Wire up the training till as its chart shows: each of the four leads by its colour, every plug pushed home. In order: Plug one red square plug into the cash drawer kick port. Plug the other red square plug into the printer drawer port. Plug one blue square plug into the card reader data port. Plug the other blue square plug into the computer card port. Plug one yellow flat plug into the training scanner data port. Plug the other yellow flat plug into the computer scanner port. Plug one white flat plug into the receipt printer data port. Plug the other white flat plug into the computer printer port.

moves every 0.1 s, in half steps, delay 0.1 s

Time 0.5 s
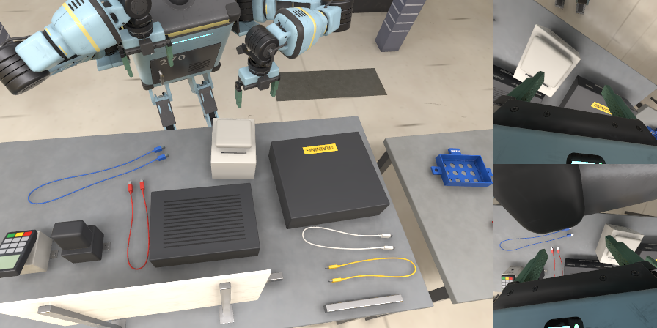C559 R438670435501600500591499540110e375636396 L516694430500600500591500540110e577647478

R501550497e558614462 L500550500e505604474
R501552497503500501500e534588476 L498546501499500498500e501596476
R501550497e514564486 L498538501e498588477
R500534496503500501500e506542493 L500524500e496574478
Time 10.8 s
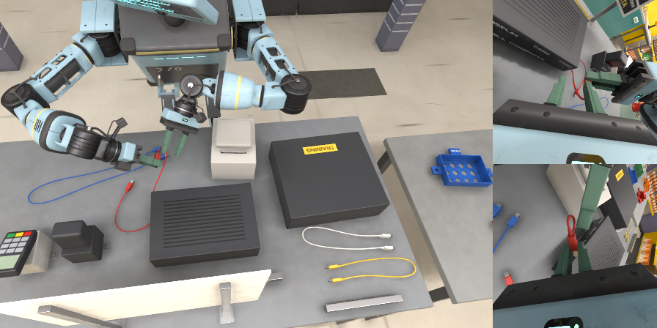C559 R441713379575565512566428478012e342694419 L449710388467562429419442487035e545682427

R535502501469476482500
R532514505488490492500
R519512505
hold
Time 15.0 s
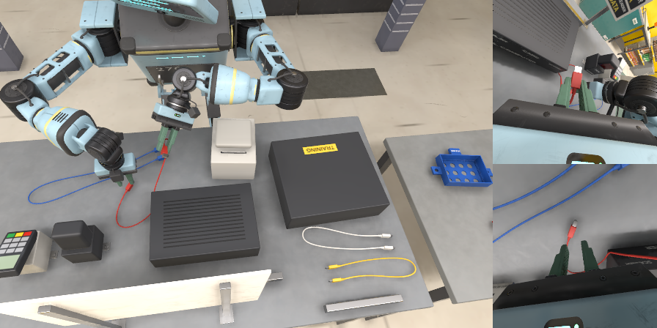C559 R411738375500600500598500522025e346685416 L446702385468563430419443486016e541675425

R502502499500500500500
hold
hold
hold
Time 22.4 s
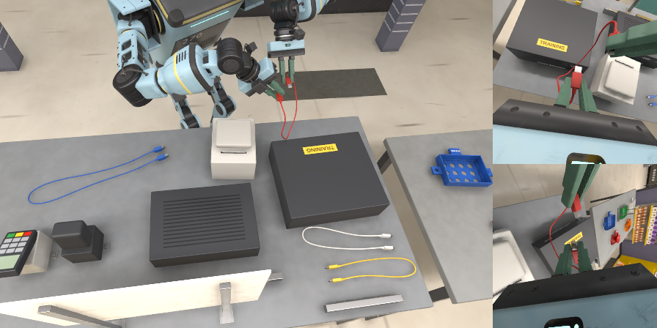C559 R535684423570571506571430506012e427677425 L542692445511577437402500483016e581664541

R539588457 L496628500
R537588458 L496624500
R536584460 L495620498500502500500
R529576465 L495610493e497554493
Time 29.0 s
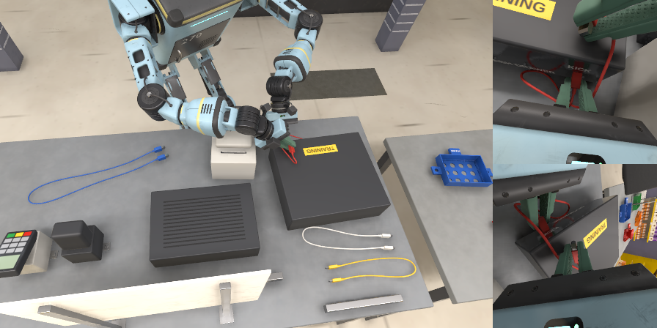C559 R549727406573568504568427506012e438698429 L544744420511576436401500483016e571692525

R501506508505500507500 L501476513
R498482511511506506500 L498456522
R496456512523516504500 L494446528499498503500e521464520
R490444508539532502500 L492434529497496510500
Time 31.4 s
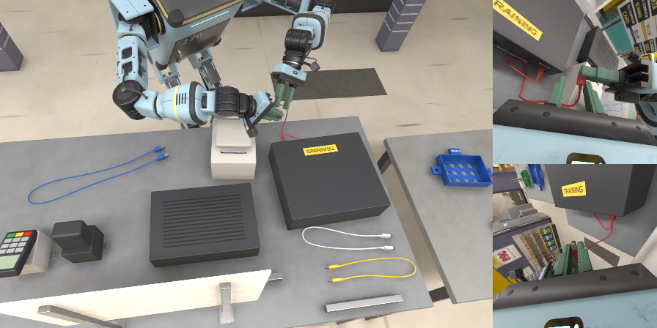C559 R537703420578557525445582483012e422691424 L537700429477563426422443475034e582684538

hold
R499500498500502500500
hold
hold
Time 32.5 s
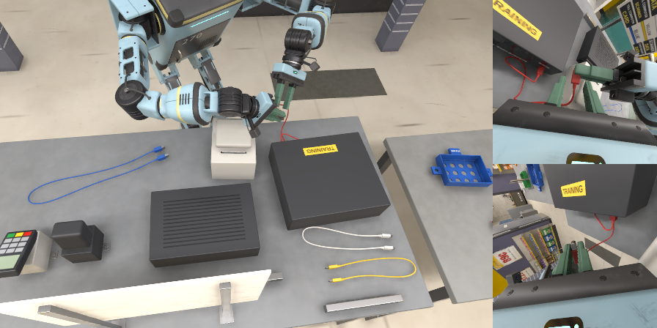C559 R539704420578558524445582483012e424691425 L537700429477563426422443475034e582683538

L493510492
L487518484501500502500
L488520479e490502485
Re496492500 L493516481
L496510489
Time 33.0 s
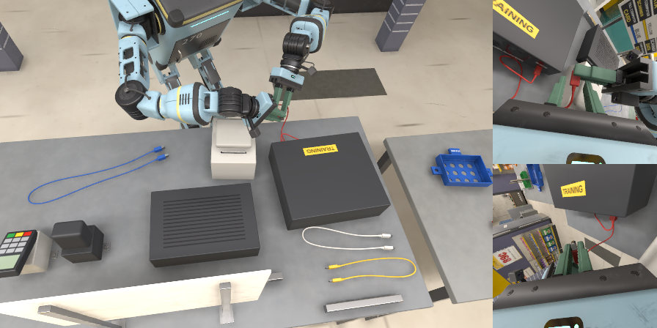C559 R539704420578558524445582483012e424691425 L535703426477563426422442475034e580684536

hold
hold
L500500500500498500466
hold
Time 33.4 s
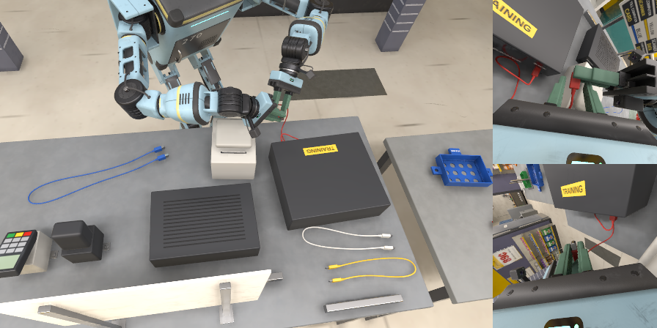C559 R539704420578558524445582483012e423690425 L534704425477563426422442475034e579684535

hold
hold
hold
hold
R501500502500500500516
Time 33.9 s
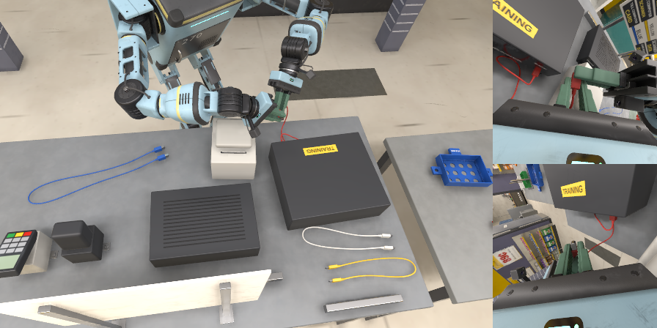C559 R539704420578558524445582483012e423690425 L534704425477563426422442474016e579684535

hold
hold
hold
R494496496
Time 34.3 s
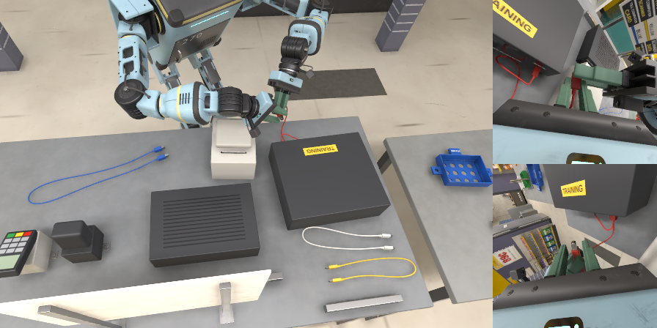C559 R539704420578558524445582483028e423690425 L534704424477563426422442475016e579684535

R486490492
R471480488 L505506502
R456476485 L514514508499502498500
R435482487498498505500 L505526524501504491500
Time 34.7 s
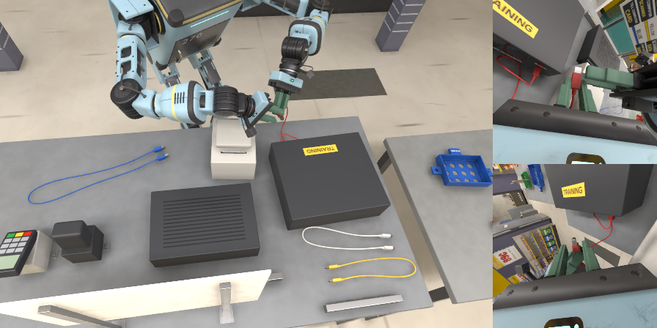C559 R534701418578557524445582483028e421689424 L535705425477563426422443475016e579684535

R419496497497496508500 L481542546503508481500
R405510505496494512500 L458552564504512473500
R396524513495494515500 L444556571504514466500
R397532517493494516472 L436558577505516464500
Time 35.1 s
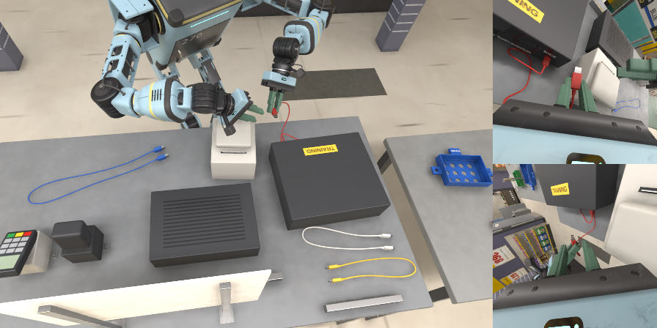C559 R516701418574563525440578480028e407688424 L530714435483567428412456480016e582686539

R405540516495494515500 L433560580507516463500
R432540512498494511500 L432560578507518463500
R467536504 L433560576508518465500
R492526501 L442562566507516469500
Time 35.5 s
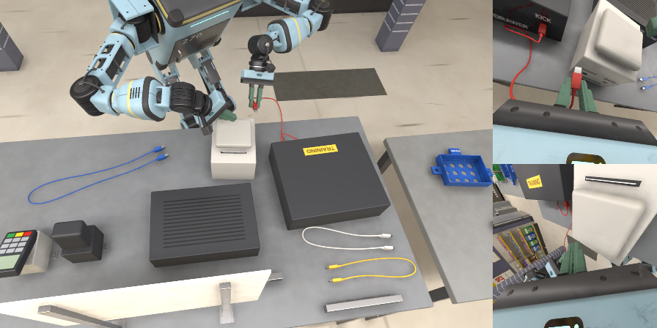C559 R499709421567570525435571475000e391689426 L515727452494573432402483490016e581687538

R500514500499500503500 L451566549507514474500e473508463
R500504500 L466560528506510483500
R500500500500500500500 L485546506503504492500
L498530494
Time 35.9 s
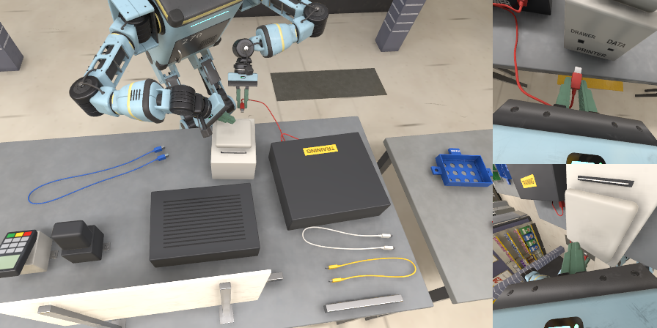C559 R498711421566571525434571475000e390690426 L506740461501577436400500499016e576689531

hold
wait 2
L500500500
R500502500 L499500498
R503514503 L500502485
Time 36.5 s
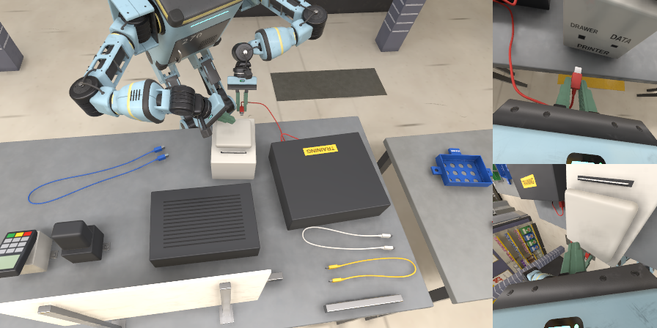C559 R498711421566571525434571475000e390690426 L506742460501577436400500499016e575691530

R506528504 L503502469
R505536502 L505504453
R503536501 L506502444
R501532502 L504502449
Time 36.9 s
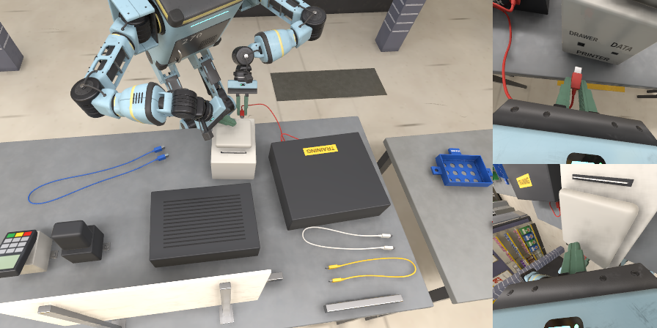C559 R499716422566571525434571475000e390692426 L507743454501577436400500498016e574691528

R499530503 L504502460
R499532503 L504502477
hold
L501500497
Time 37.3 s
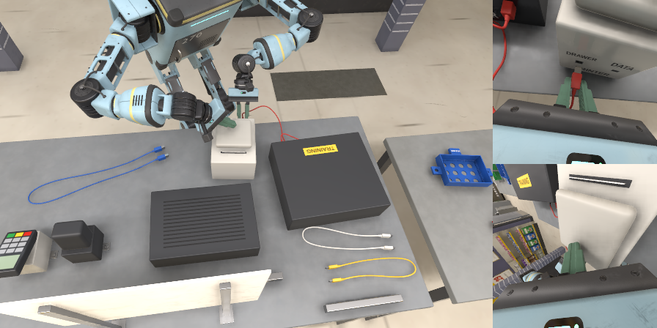C559 R499718422568569525436572475000e389693427 L507743446501577436400500499016e571691525

hold
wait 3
L502502495
hold
hold
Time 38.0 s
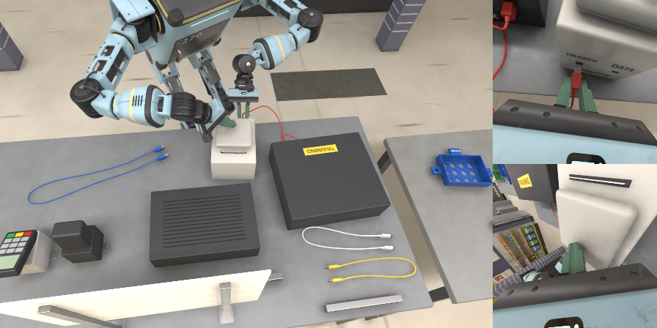C559 R499718422568569525436573475000e389693427 L508743446501577436400500499016e571691525

hold
L501500491
L500500485499502498500
L502500482
L501502480
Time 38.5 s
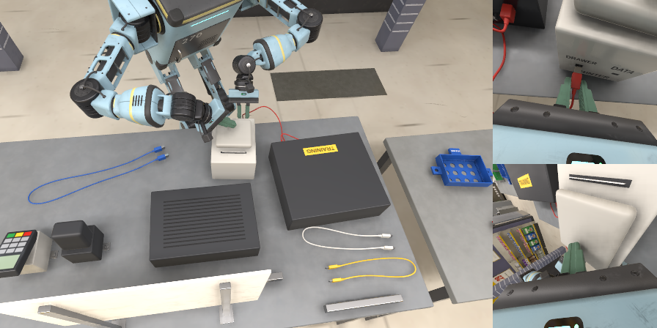C559 R499718422568569525436573475000e389693427 L508743444501576435400500499016e570691524

L500500478
L502500471
L501500465500500500500
R501532502 L504500460
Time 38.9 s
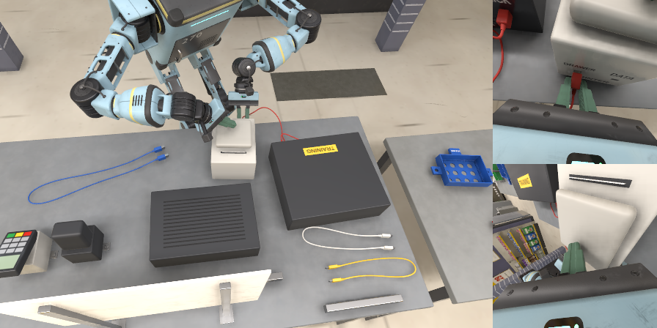C559 R499718422568569524436573475000e389693427 L507743441501577436400500499016e568691523

L502500467
hold
hold
hold
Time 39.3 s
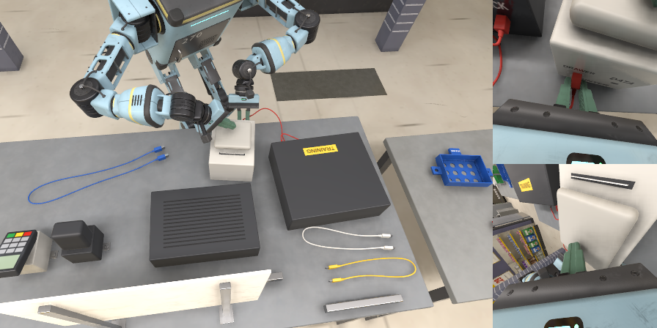C559 R499718420569569523436572475000e389693427 L508743439501578437400501500016e567690522

L500500489
L501500497
L500500500
hold
hold
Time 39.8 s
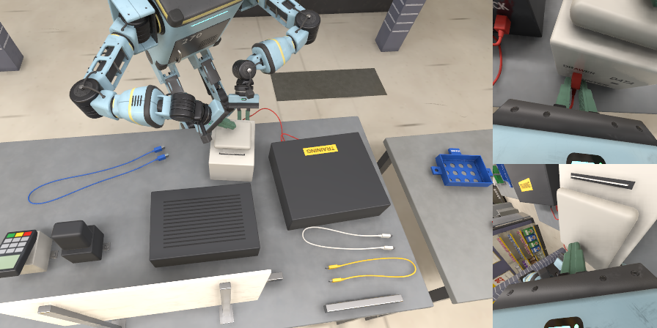C559 R499718420569569523436572475000e389693427 L508743439501577436400501500016e568691522

L501500497498500501518
L500500496
hold
L502498499
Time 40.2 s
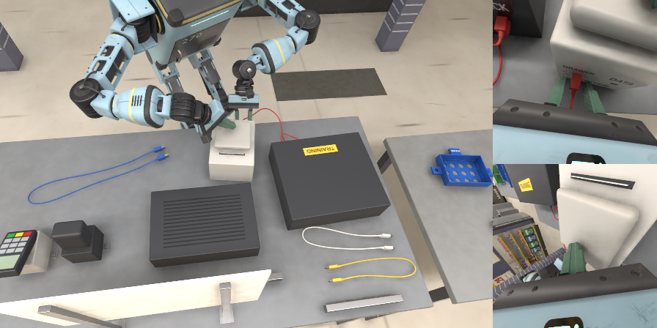C559 R499718420569569523436572475000e389693427 L508743438501576435400500500034e568691522

R501520513 L503486507
R501504514 L501472514
R501478514 L501456525503496503500
R503448514497498503534e507470495 L500442534505490507492
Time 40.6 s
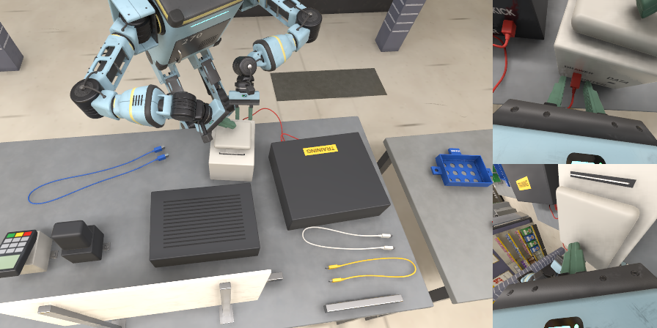C559 R499718421567570525434571475000e389693427 L508739440501577436400500499034e569689523

R501422514489502498500 L505440539509472522500
R500416522484506498500 L505448541515452537500
R500410528480508497500 L508460538519438544500
R502402533474508495500 L511470532522432545500e501494502
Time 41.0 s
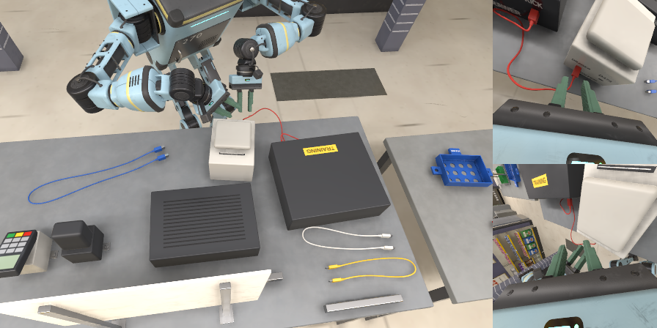C559 R500701425568572516434569471034e390686426 L509727449501582442405482473026e572685526

R504396537470508495500 L510474531523428543500
R503394540469508493500 L511476528522428539500
R503394540469508493500 L509480529523426536500
R503394540470510495500 L509478529522424534500
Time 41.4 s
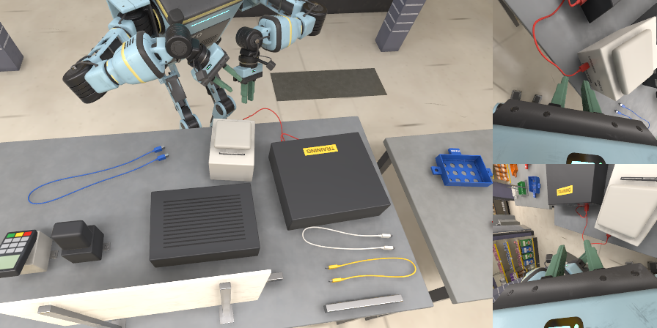C559 R500678433572570496435565460034e392675426 L511721456501590457442466426026e572684526

R502400538472510494500e527432509 L508476527522422530500
R502412533474508495500 L511476528523420525500
R501436523481504497500 L511476528521420522500e496486495
R501460514490502497500 L511476528521420520500e497478497
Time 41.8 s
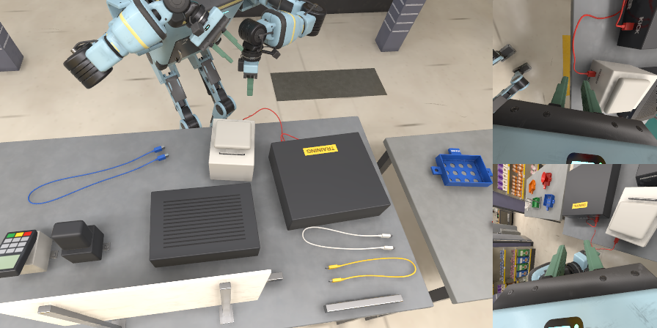C559 R501657441573564478435558452034e398661428 L513716462501597474500474403026e571684525

R501482504495502498500 L509476529522418517500e498460501
L509474529522418513500e500450504
R500502500 L510476526521422509500e498444505
L509480524519430505500e500458504
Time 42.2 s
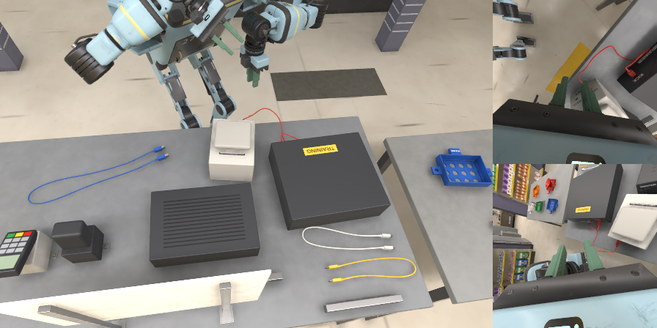C559 R501654442574563475435557450034e399657429 L515711468500600490558492419026e570676525

L507484519514448503500e497474503
L504490511510466503500e500478506
L502496506504484500500e500480504
hold
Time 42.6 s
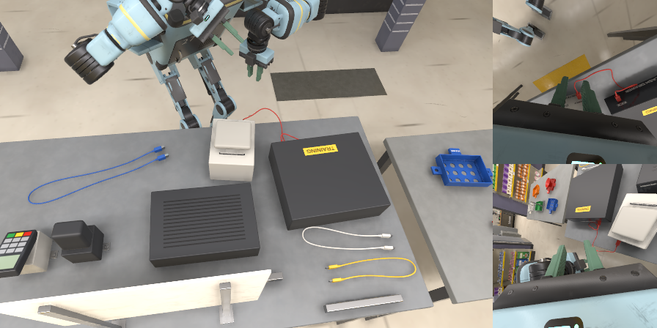C559 R501654442574563475435557450034e399657429 L517708471500600500582500443026e570669526

L500500500500500500500
L500502500
B501500499
B504498492
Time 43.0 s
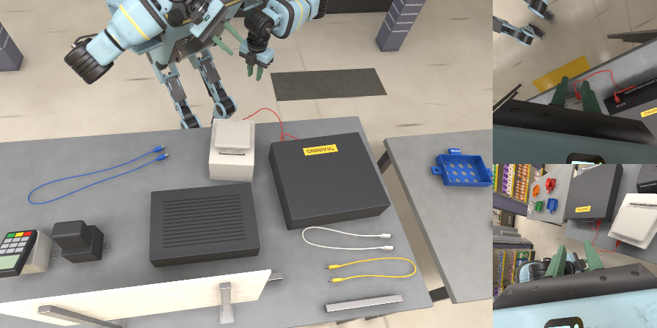C559 R501654442574563475435557450034e399657429 L517708471500600500583500444026e570668526

B509495480
B515491466
B521487452
B526484441
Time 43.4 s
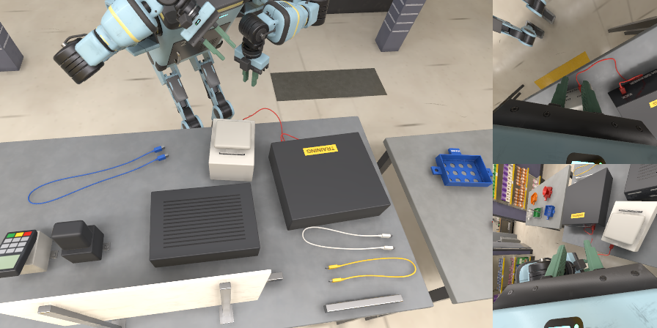C559 R493654434572563470431557455034e393657428 L511707462500600500578500438026e569668516

B530481433
B532480429
B533479426
B532480427
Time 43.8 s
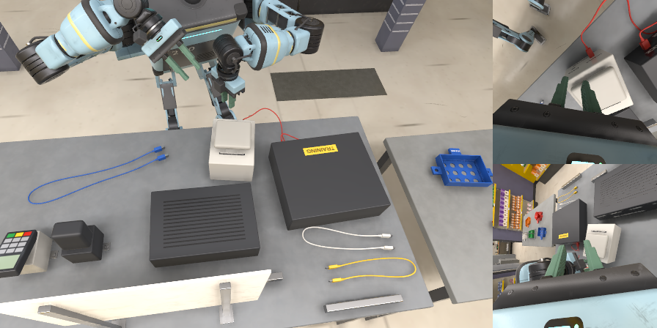C559 R467654412564563456424557470034e369657426 L490708436500600500564500423026e559668479

B530481431
B527483438
B523486448
B518489460
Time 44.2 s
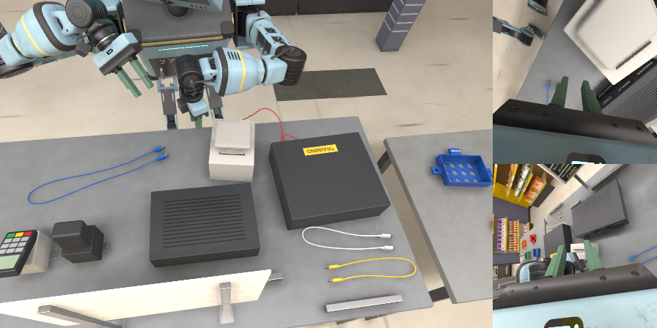C559 R438654396554563444419557486034e344657430 L465708415500600500547500412026e540668443

B512493473
B505497487
hold
hold
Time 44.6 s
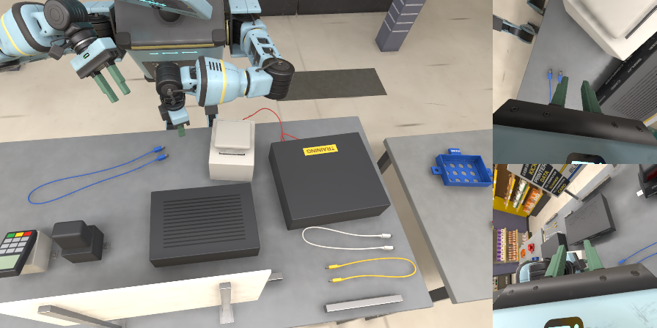C559 R427654392550563441419557492034e333657434 L456708409500600500541500409026e530668429

hold
hold
L489512498
L478524498
